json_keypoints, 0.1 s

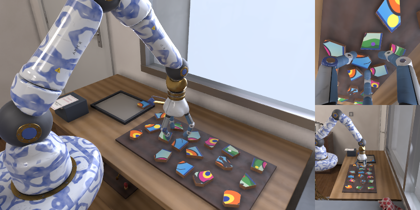R 493 -98 57, 1 0 -100, 99 -10 1, 59, tips 0 -37 147, 32 19 147, -32 19 147. Base. Camera -54 -512 576, 64 58 -51, 67 -74 -2
{"arm": {"points": [491.8, -98.4, 177.0, 453.7, -93.9, 56.7, 532.0, -101.8, 57.3], "thumb": [0.0, -37.3, 146.9], "index": [32.2, 18.7, 146.6], "middle": [-32.4, 18.9, 146.7]}, "base": [0.0, 0.0, 0.000]}

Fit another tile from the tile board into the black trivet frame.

{"arm": {"points": [483.6, -119.4, 169.1, 445.7, -111.4, 48.9, 522.7, -127.2, 49.3], "thumb": [0.0, -37.5, 146.9], "index": [31.9, 18.2, 146.7], "middle": [-32.6, 19.2, 146.8]}, "base": [-0.1, 0.0, 0.000]}
